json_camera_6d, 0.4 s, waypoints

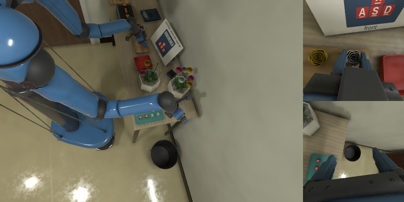R 146 73 890, 38 34 86, 57 64 -51, 94. L -43 -434 1275, 39 30 87, 10 92 -37, 35. Base. Camera 1856, 14 -37 -92
{"right": {"position": [0.146, 0.073, 0.890], "rotation": [0.726, -0.686, -0.050, 0.574, 0.644, -0.505], "gripper": 0.094}, "left": {"position": [-0.043, -0.434, 1.275], "rotation": [0.914, -0.233, -0.332, 0.103, 0.925, -0.367], "gripper": 0.035}, "base": [0.000, 0.000, 0.000]}

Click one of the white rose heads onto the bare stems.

{"right": {"position": [0.146, 0.073, 0.890], "rotation": [0.726, -0.686, -0.050, 0.574, 0.644, -0.505], "gripper": 0.094}, "left": {"position": [-0.040, -0.396, 1.153], "rotation": [0.914, -0.233, -0.332, 0.103, 0.925, -0.366], "gripper": 0.025}, "base": [0.000, 0.000, 0.000]}
